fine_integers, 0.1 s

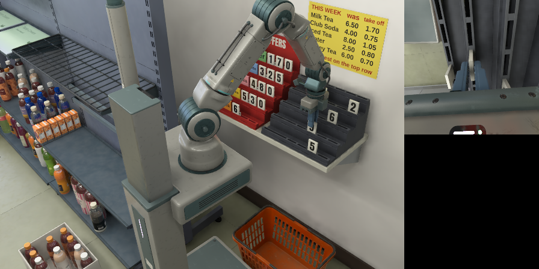R 526 -79 108, 0 -1 -100, 100 8 0, 10. Base. Camera -551 -884 1016, 46 67 -58, 79 -61 -7
52636,-7895,10793,21310,23041,-90,969,0,0,0

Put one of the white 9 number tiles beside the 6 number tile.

52663,-7896,10863,21308,23042,-79,0,12,0,3
